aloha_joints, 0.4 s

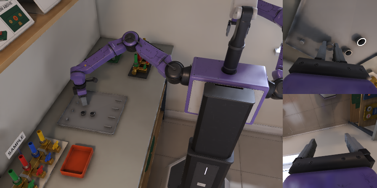R joints 136 10 54 68 106 107 -171, 544 -58 291, 0 0 -100, 0 100 0, 94. L joints 125 56 -91 81 87 -78 13, -7 753 35, 0 0 -100, -85 -53 0, 25. Torso joints 736. Base. Camera -910 156 1046, 71 19 -68, 26 -97 -1
[2.174, 0.985, -1.583, 1.409, 1.518, -1.362, 0.219, 0.27, 2.365, 0.175, 0.947, 1.192, 1.848, 1.873, -2.991, 1.00, 0.736, 0.000, 0.000, 0.000]

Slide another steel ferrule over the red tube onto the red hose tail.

[2.190, 0.743, -1.667, 1.562, 1.528, -1.493, 0.319, 0.00, 2.364, 0.174, 0.947, 1.190, 1.848, 1.873, -2.992, 1.00, 0.736, 0.000, 0.000, 0.000]
